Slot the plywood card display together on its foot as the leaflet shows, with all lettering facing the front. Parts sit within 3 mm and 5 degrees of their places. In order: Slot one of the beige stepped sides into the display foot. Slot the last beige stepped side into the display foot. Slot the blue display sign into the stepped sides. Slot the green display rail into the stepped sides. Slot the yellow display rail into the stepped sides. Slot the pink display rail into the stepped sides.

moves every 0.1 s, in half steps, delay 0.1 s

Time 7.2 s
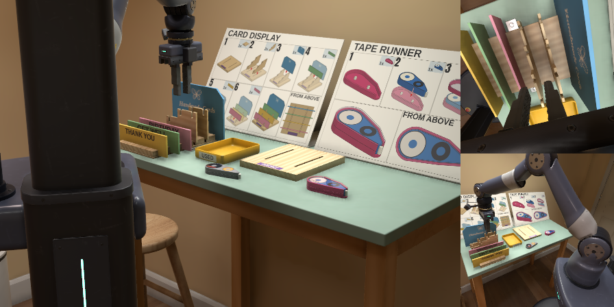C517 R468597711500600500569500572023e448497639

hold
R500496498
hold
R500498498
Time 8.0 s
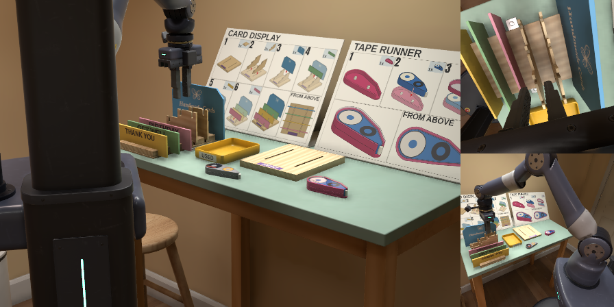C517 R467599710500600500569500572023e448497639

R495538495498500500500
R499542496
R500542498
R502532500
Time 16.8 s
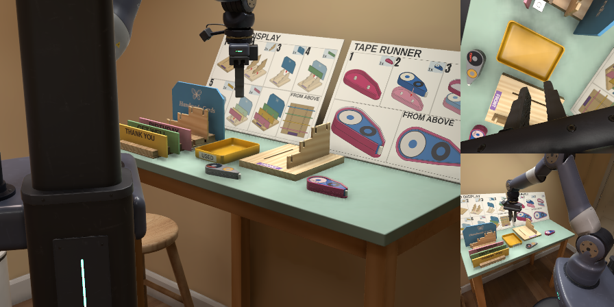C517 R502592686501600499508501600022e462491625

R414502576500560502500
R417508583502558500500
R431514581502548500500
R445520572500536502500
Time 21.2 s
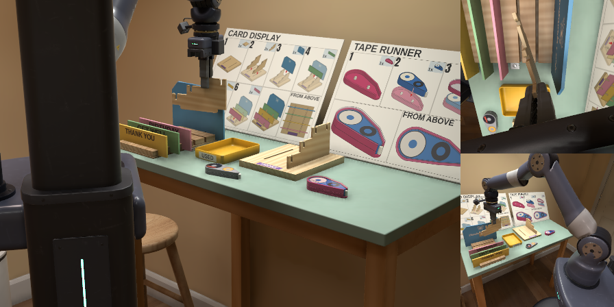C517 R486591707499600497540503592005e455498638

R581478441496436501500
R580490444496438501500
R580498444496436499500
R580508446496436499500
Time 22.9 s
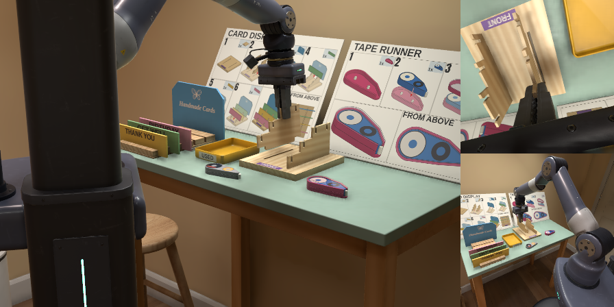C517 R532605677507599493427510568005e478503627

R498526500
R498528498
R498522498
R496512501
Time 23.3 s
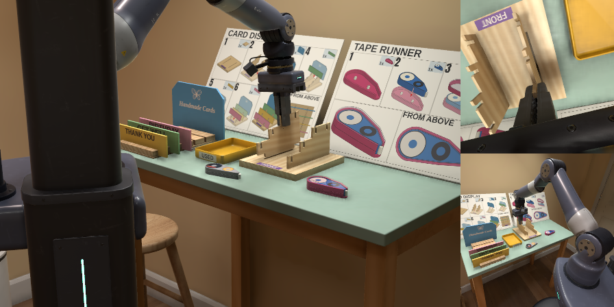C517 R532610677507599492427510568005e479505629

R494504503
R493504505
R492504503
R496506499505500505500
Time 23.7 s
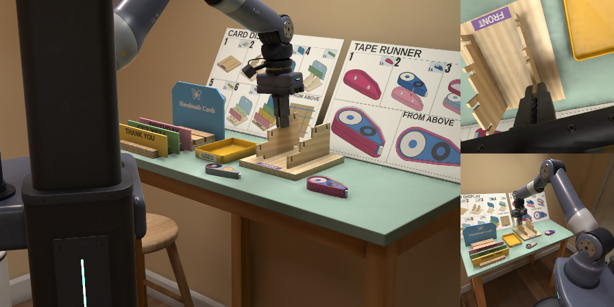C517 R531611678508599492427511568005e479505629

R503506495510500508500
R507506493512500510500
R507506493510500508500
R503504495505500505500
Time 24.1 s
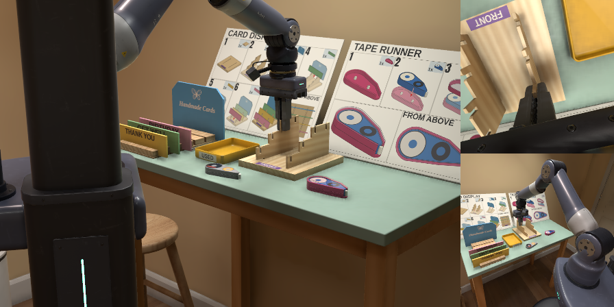C517 R532612677502600498427503568005e481506628

R500502498
R500500498500500500500
hold
hold
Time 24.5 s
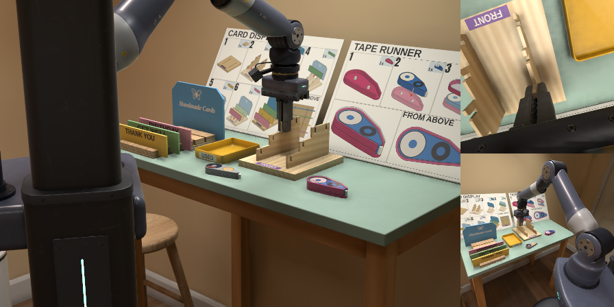C517 R532613677500600500427500568005e482506627

hold
R498500498500500500517
hold
R500500498
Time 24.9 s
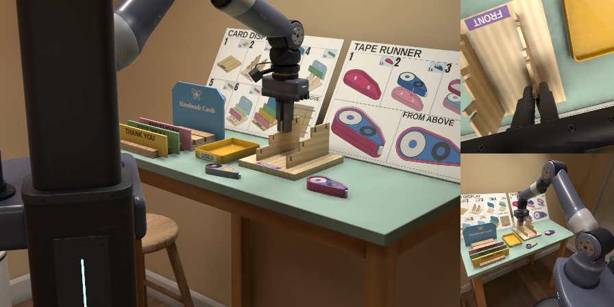C517 R532613677500600500427500568015e482506627

hold
R500488498
R498470498
R496456501500502500500
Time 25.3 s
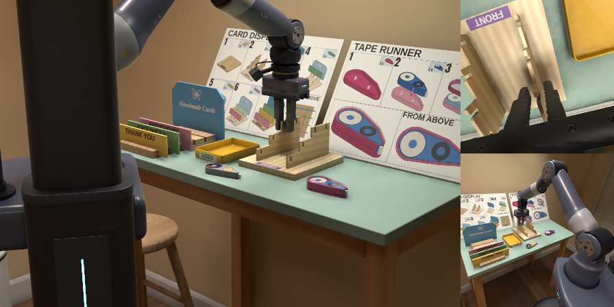C517 R532612676500600500427500568022e482506627

R493450505500504500500
R482452515500510500500
R467456530500518500500
R451458547500530500500
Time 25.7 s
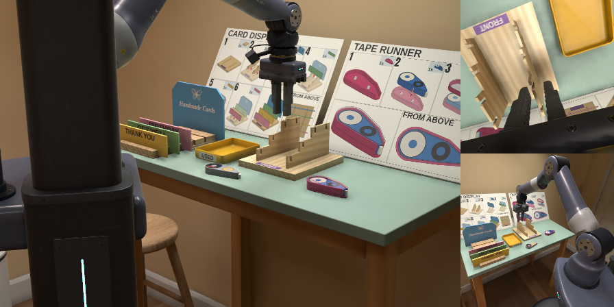C517 R529602679500600500431500572022e479501625

R441454559500542500500
R436450562500550500500
R432448562500558500500
R433450560500560500519
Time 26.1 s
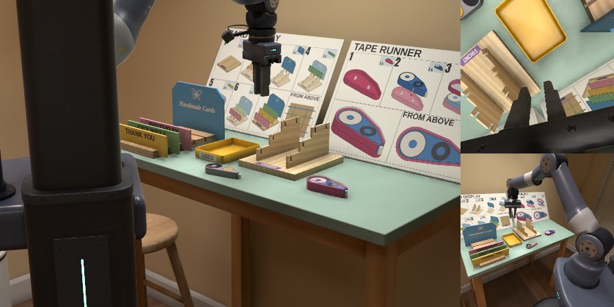C517 R517592691500600499458501591022e471499629

R435452558500560500500
R437458556500560502500
R437460556502562502500
R435464558502562500500
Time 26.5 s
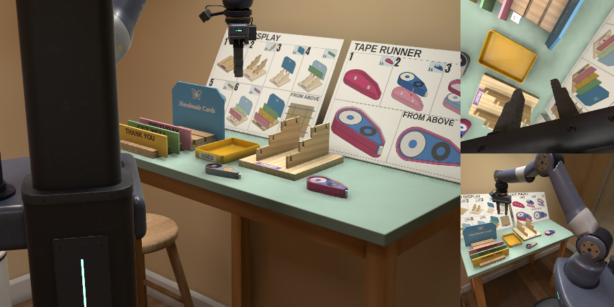C517 R502582704500600499502501600041e464498633

R431468561500560500500
R428484565500558500500
R426500567500556502500
R431520561500550502500
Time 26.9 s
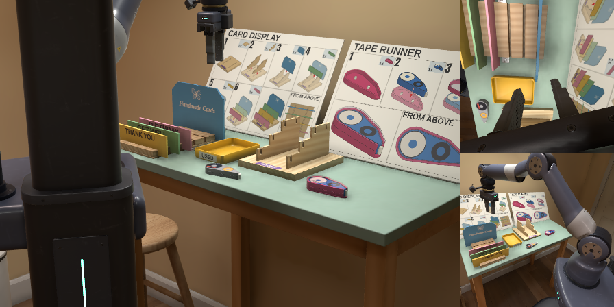C517 R487577718500600499545501589041e457501640

R449538547500538500500
R465544530500528500500
R482542515502518500500
R493530505502510500500
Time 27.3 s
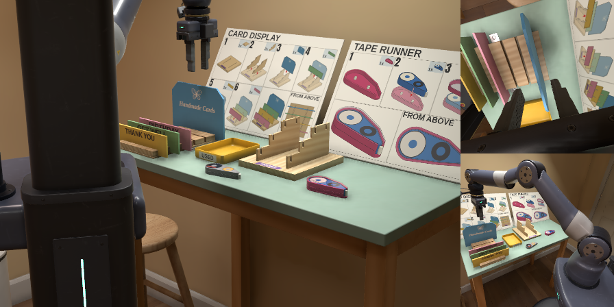C517 R477585727500600498567501574041e453509648

R498512500
hold
hold
hold
R502516498500500500481
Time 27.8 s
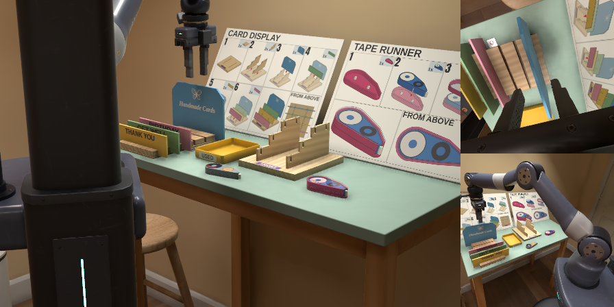C517 R477588728500600499569501572041e452511649

R502534498
R500546498
R500544498
R499538496
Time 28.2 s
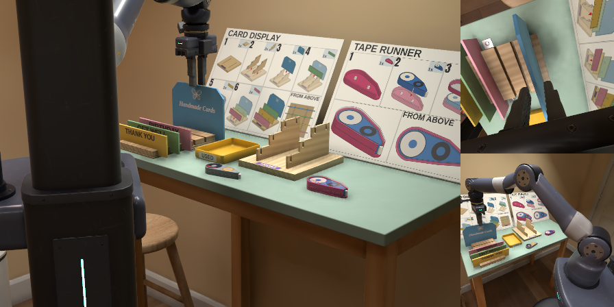C517 R477596728500600499569501572022e453513650

R500528498
R500514498
R500508498
hold
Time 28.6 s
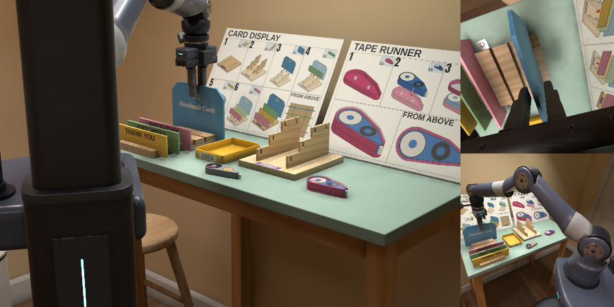C517 R477601728500600499569501572022e453515651

hold
R500498498500500500478
hold
hold
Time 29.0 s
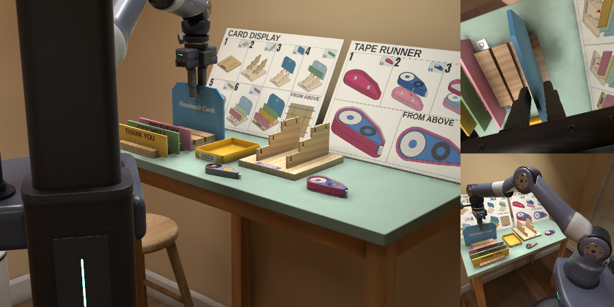C517 R477602728500600499569501572017e453515652

hold
hold
hold
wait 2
R500482498
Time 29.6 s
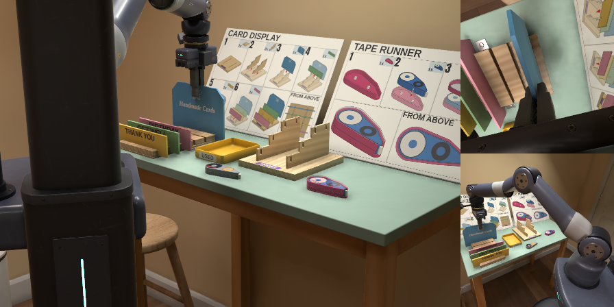C517 R477602728500600499569501572005e453515652

R501464496
R505448493
R512444488
R530446475
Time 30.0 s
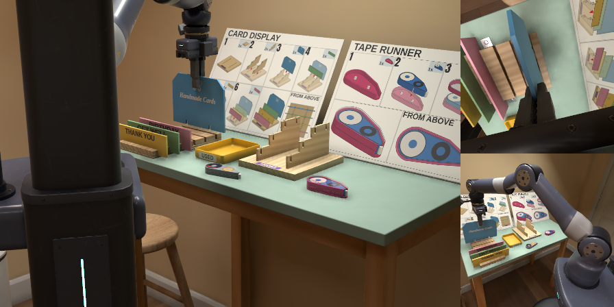C517 R477594727500600499569501572005e453512650

R552452459
R572452445
R582450435
R589450430
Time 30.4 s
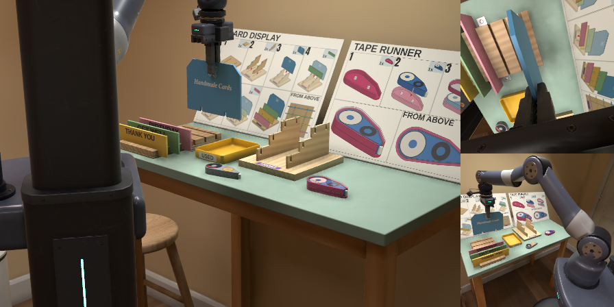C517 R490583718500600499569501572005e457505643

R595452427
R597454427
R597458425
R599464424
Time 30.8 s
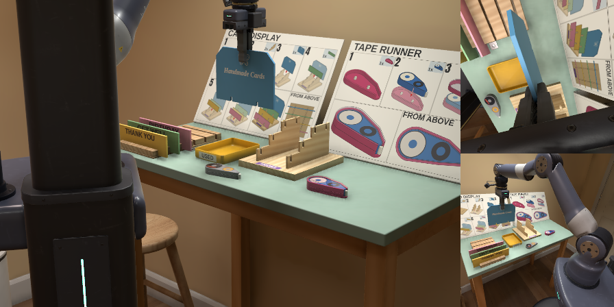C517 R511574703500600499569501572005e465500634

R601472426500498498500
R601482426
R593496429
R583508437
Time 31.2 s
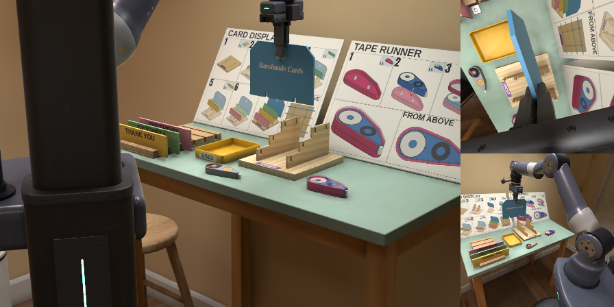C517 R533569687500600499568500573005e475499626

R568516448
R547520464
R528524477
R512514490
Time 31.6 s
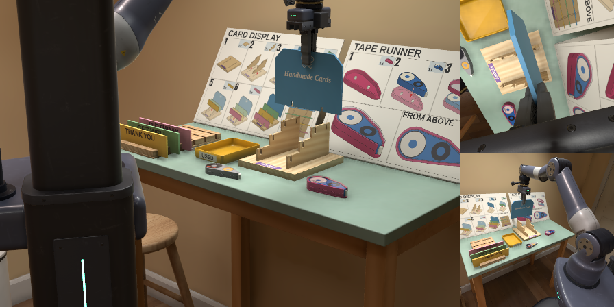C517 R546573678500600499568501573005e483503623

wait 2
R498498498
hold
R498498498
R496498499
hold
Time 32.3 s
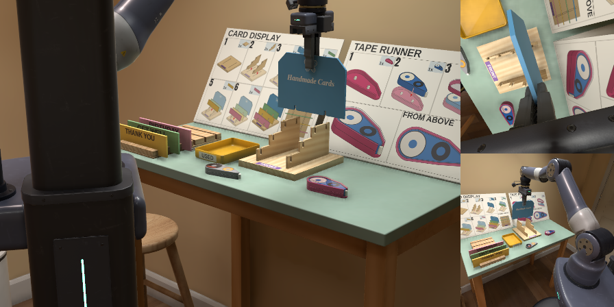C517 R548574677500600499568500573005e484503622

hold
hold
R502510500
R504520501
R502522500
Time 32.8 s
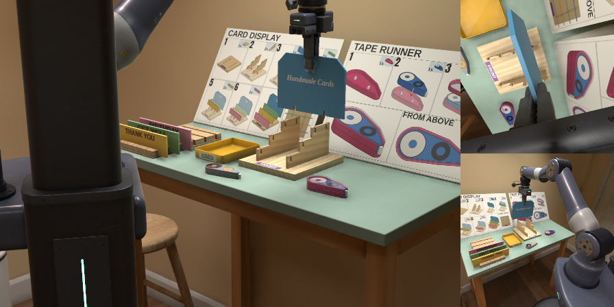C517 R548575677500600499568500573005e484504622

R500516498500500500500
R498514498
R498516498
R498520498
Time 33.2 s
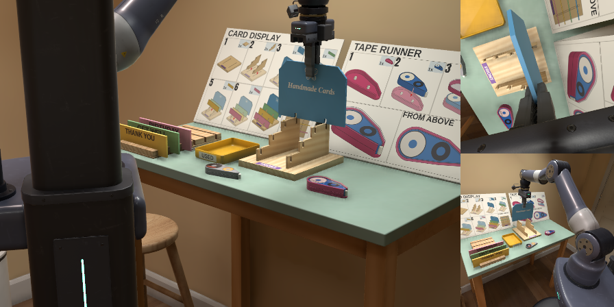C517 R548580677500600499568501573005e485505623

R498520498
R498520498
R500518500
R500512500
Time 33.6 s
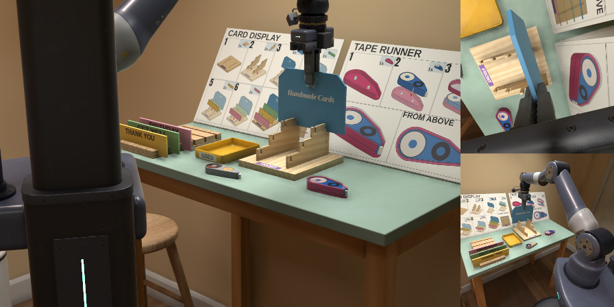C517 R548585677500600499568501573005e485506623

R498506498
hold
hold
hold
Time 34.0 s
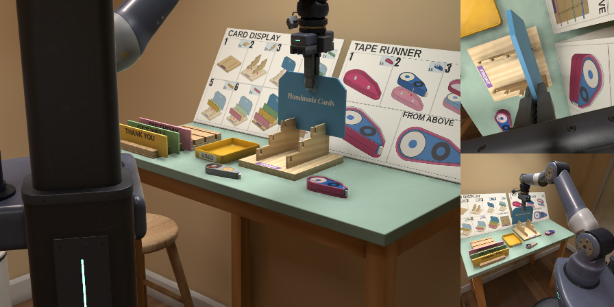C517 R548586677500600499568500573005e486506624

R498504498500500500510
R498504498500500500505
hold
hold
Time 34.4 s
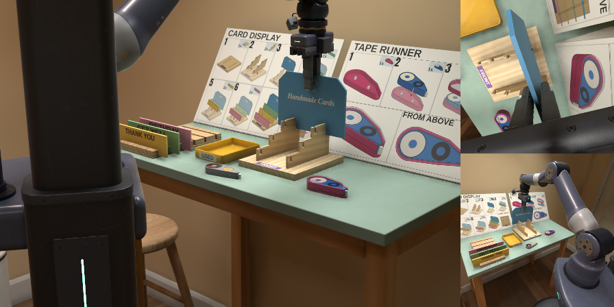C517 R548587677500600499568500573014e486506624

hold
hold
R500488500500500500513
R500470500
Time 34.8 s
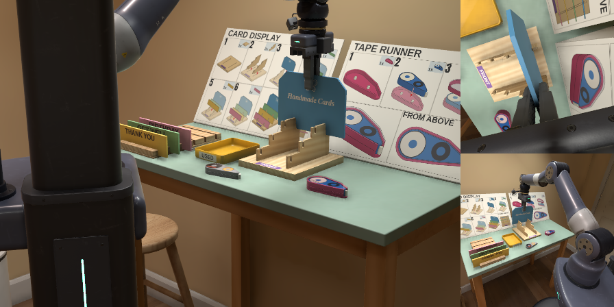C517 R548587677500600499568501573009e486506624

R498454498
R495446497
R484452499
R464462502
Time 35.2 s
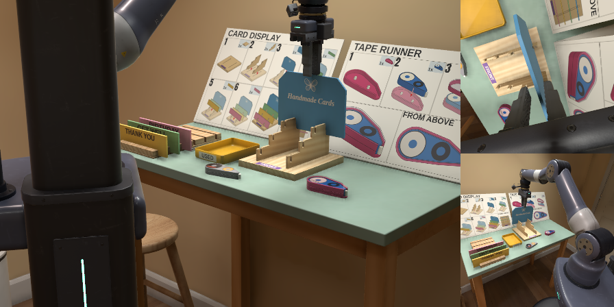C517 R548577677500600499568500573022e485505623

R438476503500500502500
R415486502505500505500
R399496501510500510500
R385508502513500514500
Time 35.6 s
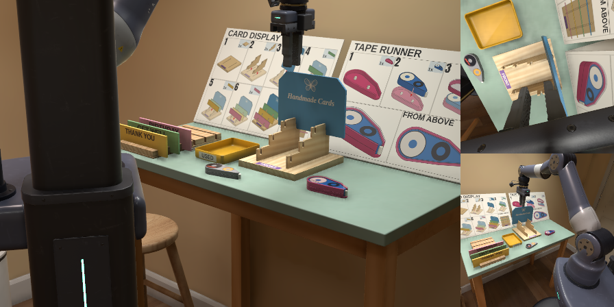C517 R533573678498600502568500573022e477496620

R379520505515500516500
R379528505517500517500
R379536507518502519500
R382542508520502521500
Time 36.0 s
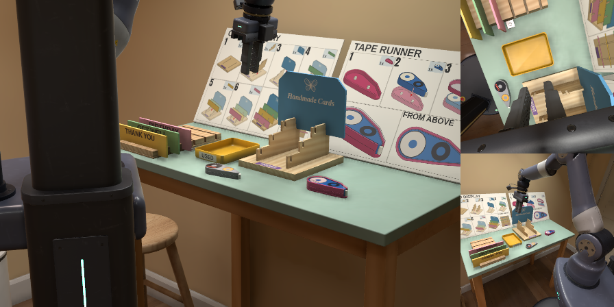C517 R507578678486598513569500573022e465485614

R386546511520500521500
R389550515519500519500
R395554516517500517500
R401556517515500516500
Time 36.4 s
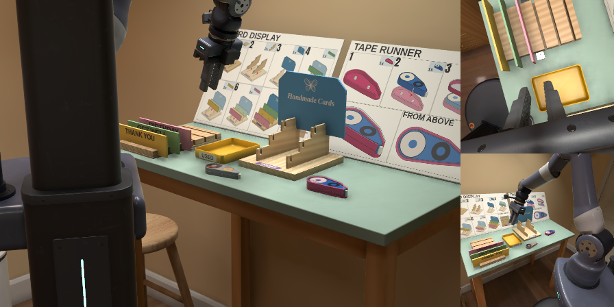C517 R483589681472593526569500572022e459482612

R416556519513500514500
R432556516510500510500
R453552512507500507500
R475542506
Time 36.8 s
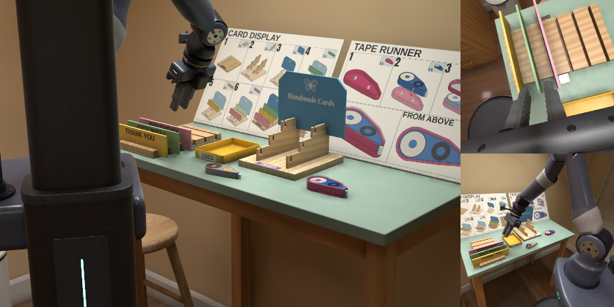C517 R466601684465587533569501572022e457484618

R490528502
R496512501
hold
hold
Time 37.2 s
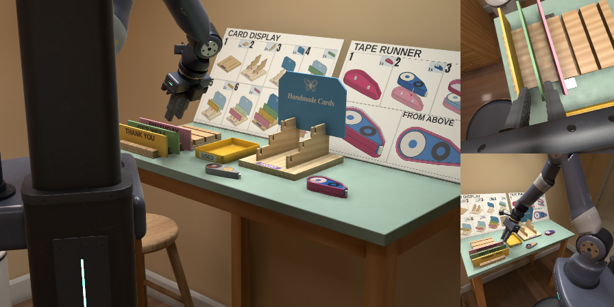C517 R463606684464587534569501572022e458486622

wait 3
R502500500
hold
hold
R500498500
hold
R500502498
R500518498
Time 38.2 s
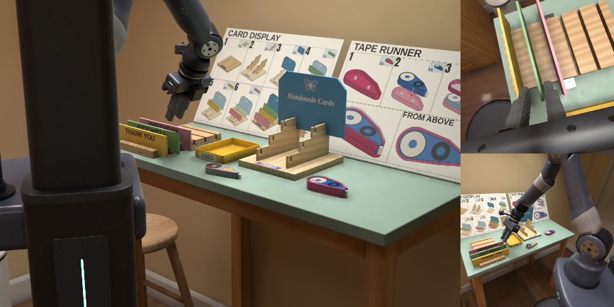C517 R464606685464587534569501572022e458487622

R502534498
R502544498
R500546498
R500540498
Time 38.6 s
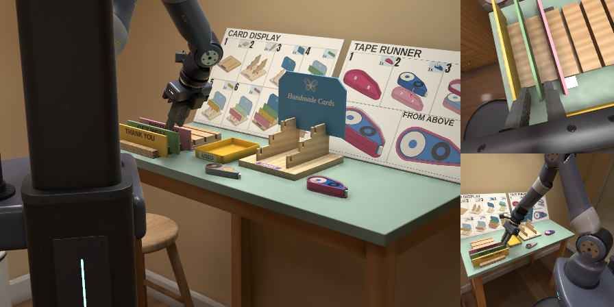C517 R464612684464587534569501572022e461490625

R500530498
R500516500
R500508500
hold
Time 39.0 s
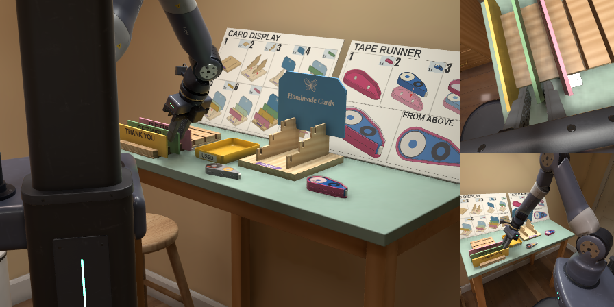C517 R464619684464587534569501572022e463494629

R500500498
R500500498500500500478
hold
hold
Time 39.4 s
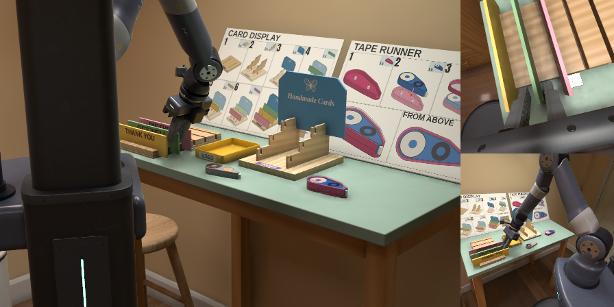C517 R464620684464587534569501572020e463494629

hold
hold
hold
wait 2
R500482498
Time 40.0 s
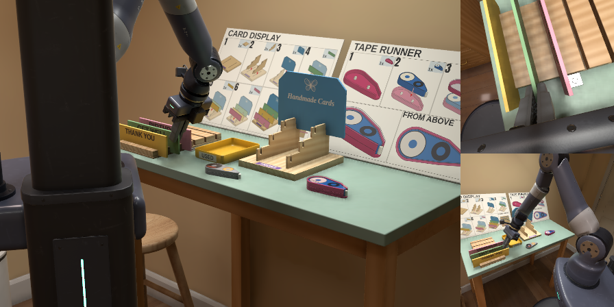C517 R464620684464587534569501572004e463494629

R500466498
R504452497
R511448494
R532448486
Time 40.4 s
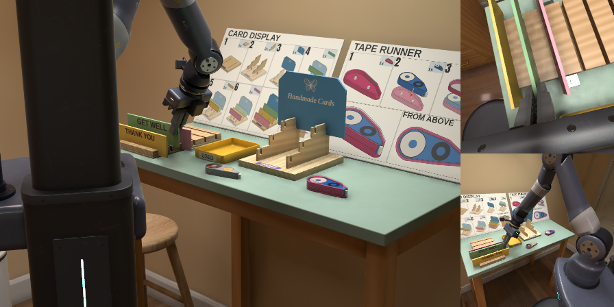C517 R464614684464587534569501572004e461491626

R555452478
R578454468
R595454461
R605454460
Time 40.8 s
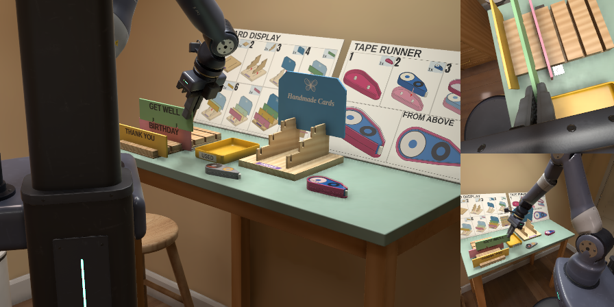C517 R475603680464587534569501572004e463486618

R605458460
R608460457
R611462459
R611468461
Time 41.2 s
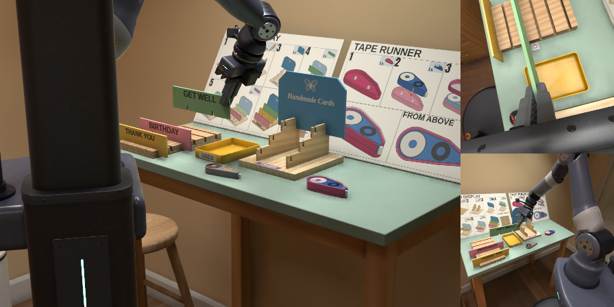C517 R499594672463587534569501572004e471487610

R615472460500498500500
R615478460
R615486462
R614494464
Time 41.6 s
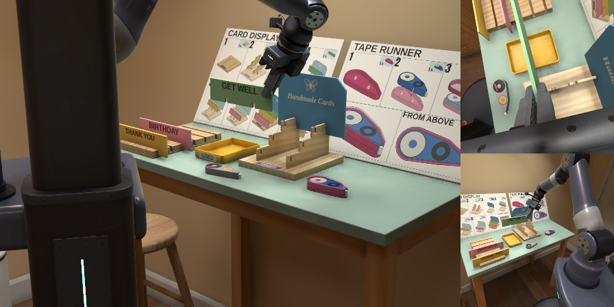C517 R523588664463586534569501573004e483493607

R606502470
R593512474500500498500
R574518479
R552522485
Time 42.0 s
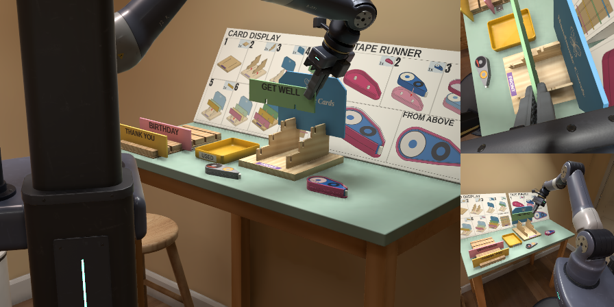C517 R547588657463587533568501573004e497506605

R533522492
R515514495
hold
hold
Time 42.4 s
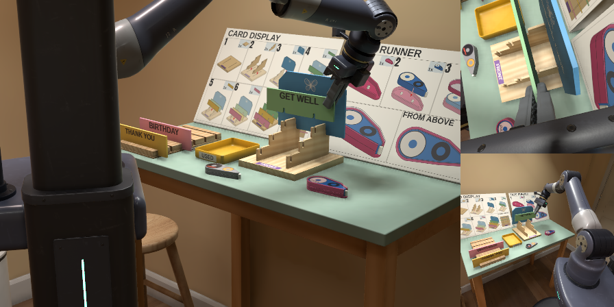C517 R555593655463587533568501573004e503514605

hold
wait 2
R496498501
hold
R496498501
